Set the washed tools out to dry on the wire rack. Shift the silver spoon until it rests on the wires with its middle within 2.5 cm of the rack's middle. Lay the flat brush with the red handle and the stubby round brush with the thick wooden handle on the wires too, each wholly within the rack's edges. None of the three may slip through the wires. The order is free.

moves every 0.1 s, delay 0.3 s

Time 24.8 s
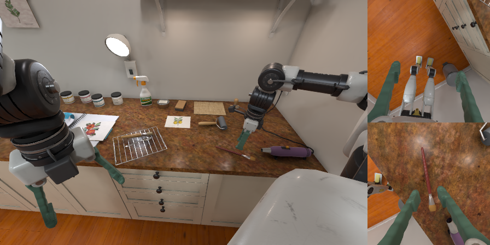C537 R570635384492600504541500591040e633544341 L449588297500600500575500566124e412480237

R500520500
R500516500
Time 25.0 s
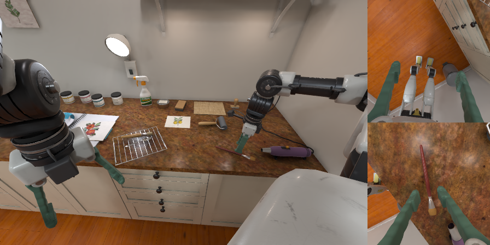C537 R570641384492600504541500591040e632544341 L449588297500600500575500566124e412480237

R500512500
R501507500
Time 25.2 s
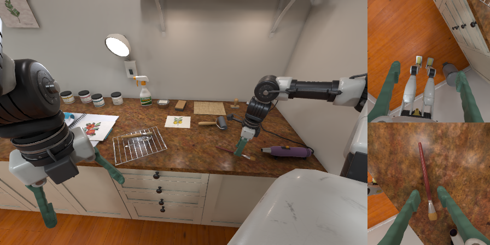C537 R570646384492600503541500591040e631545342 L449588297500600500575500566124e412480237

hold
hold
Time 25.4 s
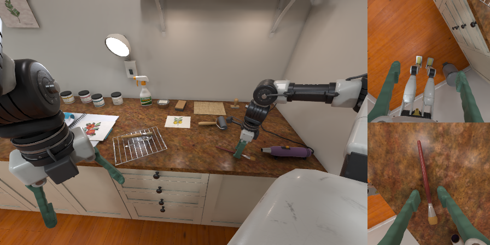C537 R570649384492600503541500591040e631546342 L449588297500600500575500566124e412480237

hold
R500502500500500500490
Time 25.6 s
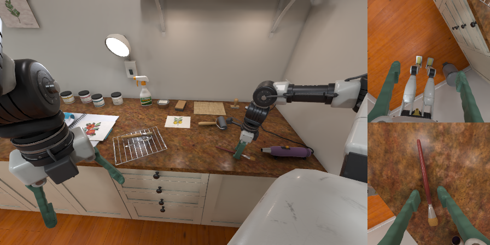C537 R570650385492600504541500591040e631546343 L449588297500600500575500566124e412480237

R500502500500500500490
R500502500500500500490
R501502500500500500476
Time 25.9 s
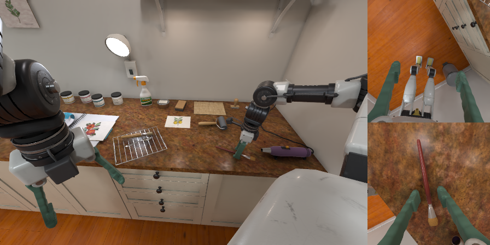C537 R570650384492600504541500591040e631546343 L449588297500600500575500566124e412480237

hold
hold
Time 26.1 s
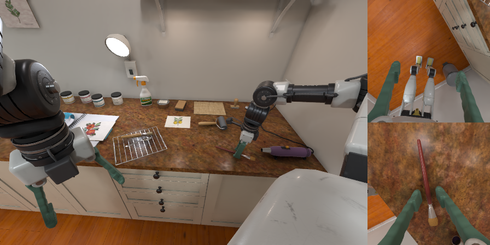C537 R570650384492600504541500591031e631546343 L449588297500600500575500566124e412480237

hold
hold
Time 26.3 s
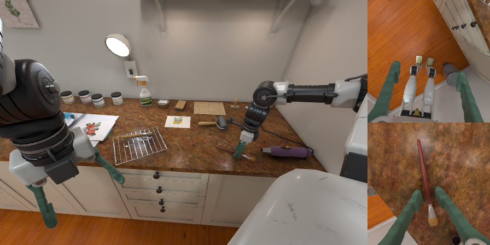C537 R570650384492600504541500591028e631546343 L449588297500600500575500566124e412480237

R500501500500500500497
hold
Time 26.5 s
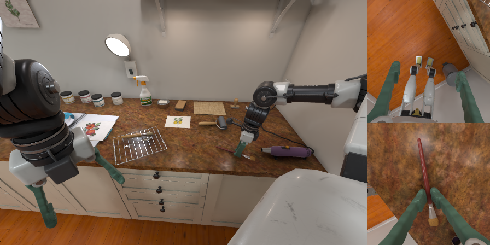C537 R570650384492600503541500591010e631546342 L449588297500600500575500566124e412480237

hold
hold
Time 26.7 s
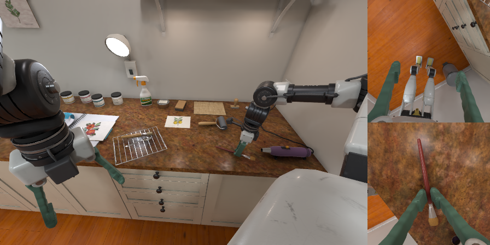C537 R570650384492600504541500591009e631546343 L449588297500600500575500566124e412480237

R500504500500500500511
hold
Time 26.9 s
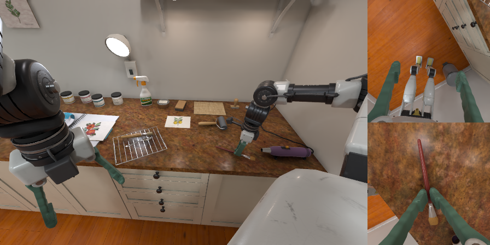C537 R570649384492600504541500591006e631546343 L449588297500600500575500566124e412480237

hold
hold
hold
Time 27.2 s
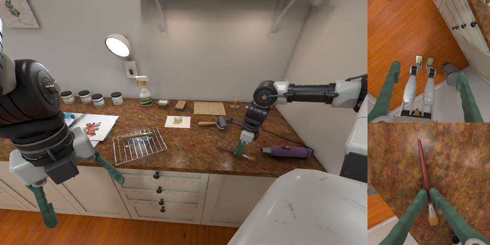C537 R570649384492600504541500591006e631546343 L449588297500600500575500566124e412480237

R499502501
R499503501
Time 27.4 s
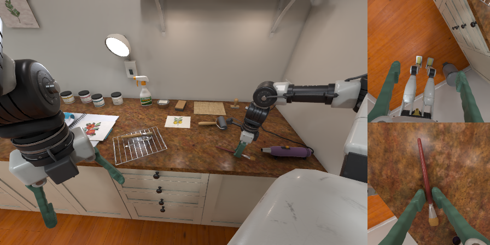C537 R570650384492600503541500591016e631546343 L449588297500600500575500566124e412480237

hold
hold
R499503501500500500492
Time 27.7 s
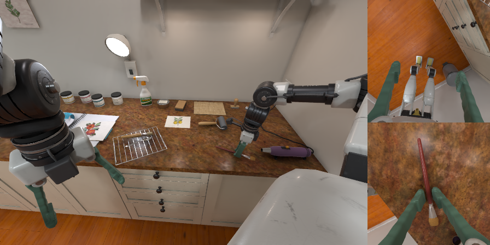C537 R570650384492600504541500591016e631546343 L449588297500600500575500566124e412480237

hold
hold
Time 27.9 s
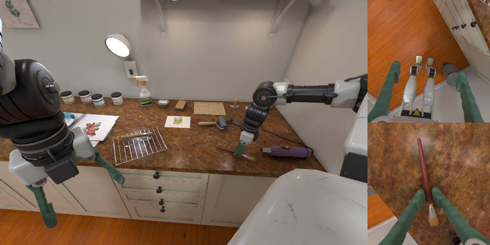C537 R570650384492600504541500591016e631546343 L449588297500600500575500566124e412480237

hold
hold
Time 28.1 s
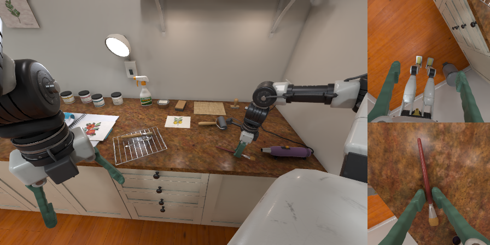C537 R570650384492600503541500591014e630546343 L449588297500600500575500566124e412480237

hold
R500488501
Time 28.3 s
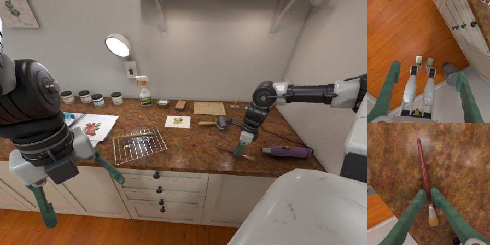C537 R570650384492600504541500591010e630546343 L449588297500600500575500566124e412480237

R498474501
R488464501500498500500
R477462500500495500500
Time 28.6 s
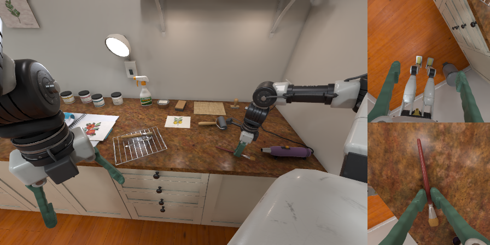C537 R570650384492600504541500591010e631546343 L449588297500600500575500566124e412480237

R472473501500494500500
R483490501
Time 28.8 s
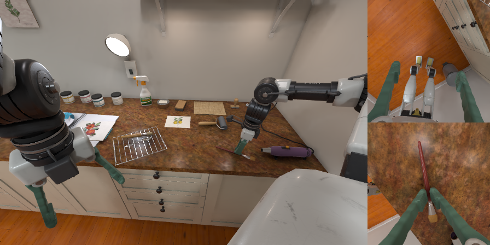C537 R569645384492600504541500591007e631545342 L449588297500600500575500566124e412480237

R495500501
hold
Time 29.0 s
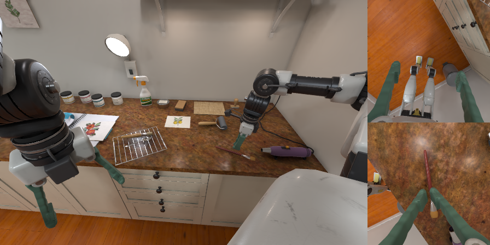C537 R565636384491600504538500593007e630545344 L449588297500600500575500566124e412480237

hold
hold
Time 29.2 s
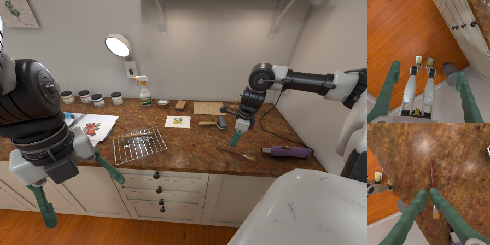C537 R561634385492600504535500594007e627545346 L449588297500600500575500566124e413480237

hold
R499510504499502497515
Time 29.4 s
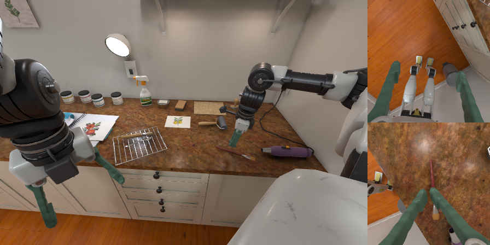C537 R560634384491600503535500594007e627545346 L449588297500600500575500566124e412480237

R500519508498504495500
R500524509498504495500
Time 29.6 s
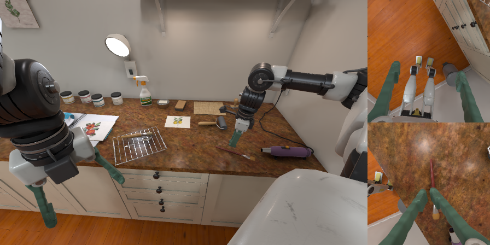C537 R560634385491600503535500594007e627545346 L449588297500600500575500566124e412480237

R500525508498503496500
R500523504499502497500
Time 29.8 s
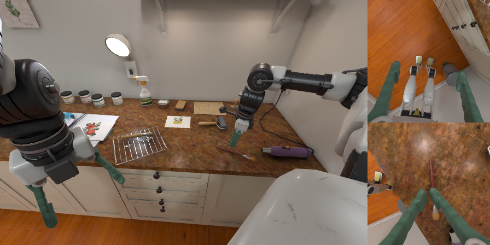C537 R560635385493600503536500593007e625546348 L449588297500600500575500566124e412480237

R499519502
R500516501
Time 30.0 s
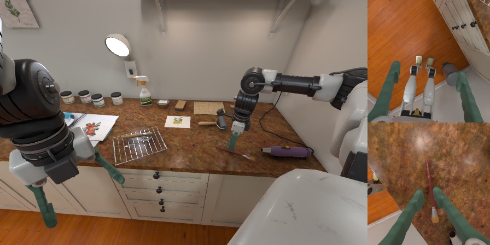C537 R560641387497600501539500592022e622548350 L449588297500600500575500566124e412480237

R500512501
R500507500500500500500
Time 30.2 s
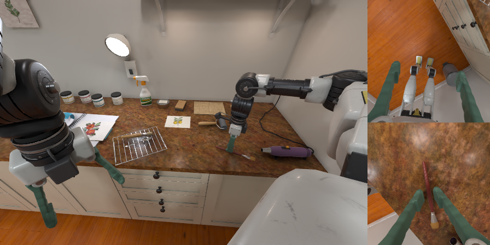C537 R560646388499600500540501592022e619549352 L449588297500600500575500566124e412479237

hold
hold
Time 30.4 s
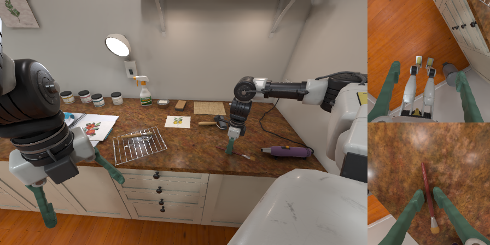C537 R560649388500600500540500592022e618551353 L449588297500600500575500566124e412480237

hold
R500504500500500500490
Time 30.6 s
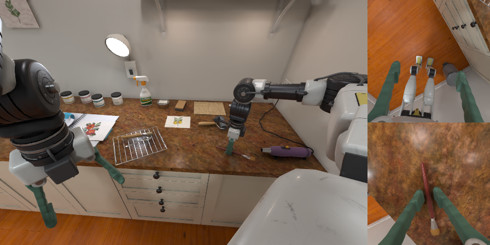C537 R560650389500600500540500592022e618551353 L449588297500600500575500566124e412480237

R500504500500500500490
R500504500500500500490
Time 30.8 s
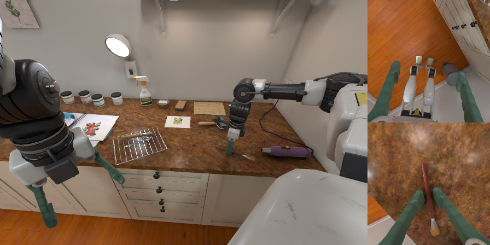C537 R560650389500600500540500592022e618551353 L449588297500600500575500566124e412480238

R500504501500500500492
hold
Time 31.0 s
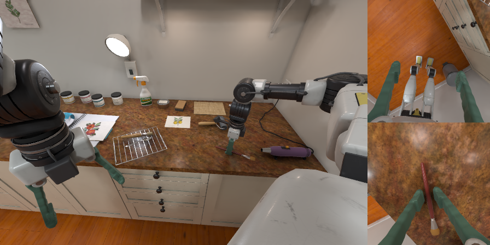C537 R560650389500600500540500592022e618551353 L449588297500600500575500566124e412480237

hold
R500503501500500500496
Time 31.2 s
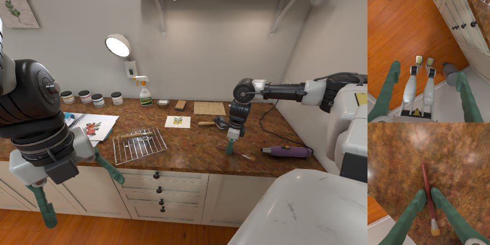C537 R560650389500600500540500592012e618551353 L449588297500600500575500566124e412480238

hold
hold
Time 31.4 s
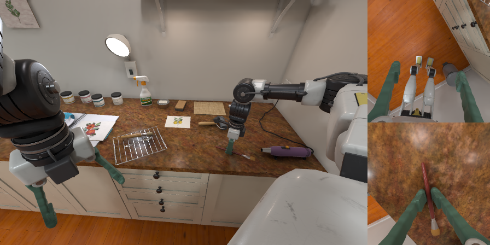C537 R560650389500600500540500592012e618551353 L449588297500600500575500566124e412480238

hold
R500492501500500500496
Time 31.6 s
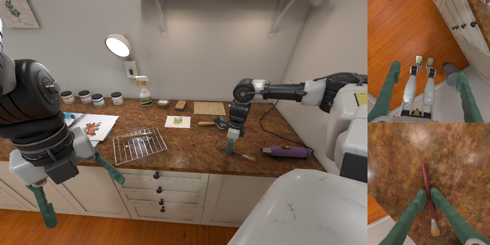C537 R560651389500600500540500592009e618551353 L449588297500600500575500566124e412480237

R500481501
R500476501
R500478499500500500509e501490500
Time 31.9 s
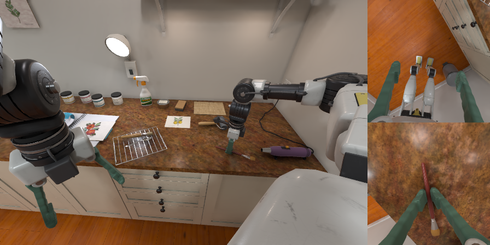C537 R560651389500600500540500592009e618551353 L449588297500600500575500566124e412480237

R500486499500500500490
R500495500500500500497
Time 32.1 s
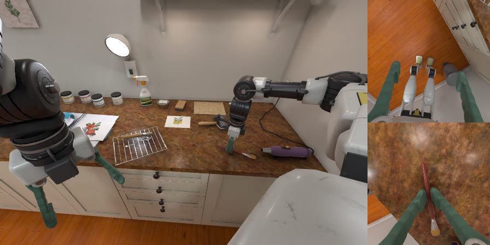C537 R560647388500600500540500592008e618550353 L449588297500600500575500566124e412480237

hold
R500500501
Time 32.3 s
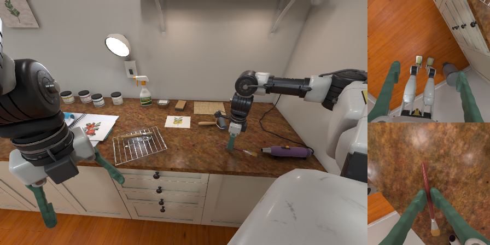C537 R560642388500600500540500592009e619548352 L449588297500600500575500566124e412480237

R500500501500500500509
R500499500
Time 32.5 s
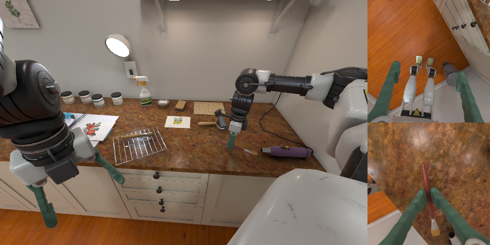C537 R560641389500600500540500592009e619548353 L449588297500600500575500566124e412480238

hold
R500500500
